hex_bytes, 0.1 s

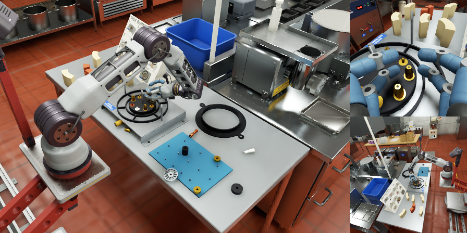R -108 896 1251, -88 30 36, 37 0 93, 25, tips 18 -21 131, 18 21 130, -18 23 146, -18 -23 146. Base. Camera 1012, 2 65 76, 100 -3 0

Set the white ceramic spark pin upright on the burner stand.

7FB7DE74A81177C7D6CC8800800800800800800800800800800800800800800800
